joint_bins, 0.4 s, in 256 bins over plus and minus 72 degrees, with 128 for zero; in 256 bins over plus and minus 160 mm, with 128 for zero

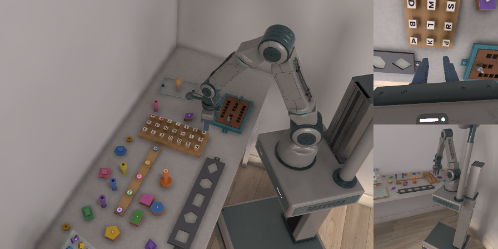R joints 24 23 -15 130 12 29 -22, 358 -227 129, 0 0 -100, -45 -90 0, 28. Torso joints 575. Base. Camera 771 822 1413, -19 -63 -75, -97 24 5

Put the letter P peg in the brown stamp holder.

137 142 132 125 138 119 127 64 128 128 128 128
